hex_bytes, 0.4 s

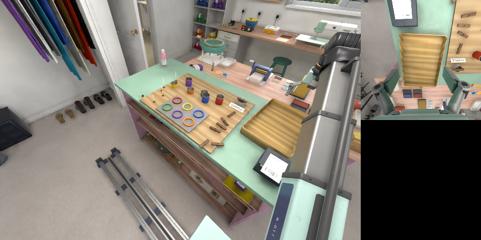R 527 399 486, 0 100 0, -73 0 69, 96. Base. Camera 724, 0 74 68, 100 0 0

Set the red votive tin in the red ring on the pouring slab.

800800800800800800000809DDE803
